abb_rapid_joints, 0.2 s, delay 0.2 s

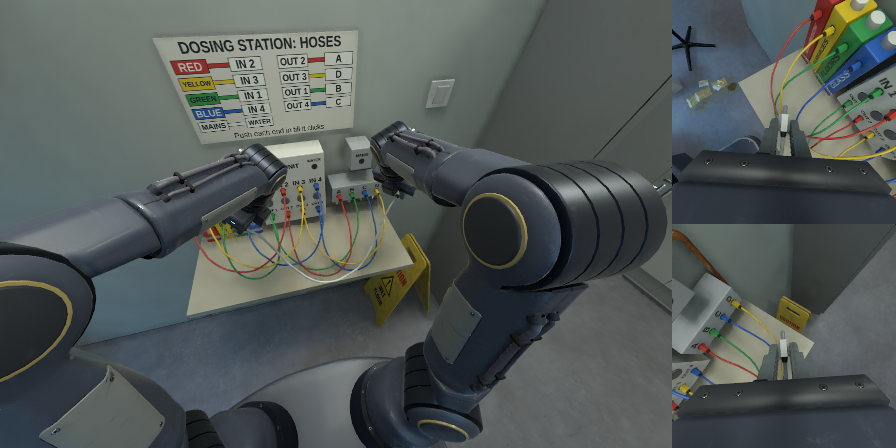R joints -58 22 -64 95 -27 56 60, 494 -321 295, 30 -40 -87, -80 -60 0, 16. L joints -51 27 -21 90 -39 76 96, 475 113 291, 30 41 -86, 80 -60 0, 16. Torso joints 493. Base. Camera 50 -20 706, 66 -17 -73, -25 -97 0
T_ROB_R: MoveAbsJ [-58.1,21.7,-64.3,94.6,-27.5,56.5,60.3], vmax, fine, tool0;
T_ROB_R: g_MoveTo 15.8;
T_ROB_L: MoveAbsJ [-50.9,27.2,-20.9,90.5,-39.2,75.7,95.8], vmax, fine, tool0;
T_ROB_L: g_MoveTo 15.8;
Set_torso [492.9];
Set_base [0.0,0.0,0.0];

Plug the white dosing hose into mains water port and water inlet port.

T_ROB_R: MoveAbsJ [-48.5,20.5,-55.0,88.0,-22.5,53.6,39.6], vmax, fine, tool0;
T_ROB_R: g_MoveTo 0.0;
T_ROB_L: MoveAbsJ [-52.1,34.6,-14.7,79.1,-37.6,74.8,84.1], vmax, fine, tool0;
T_ROB_L: g_MoveTo 0.0;
Set_base [0.2,0.0,0.0];
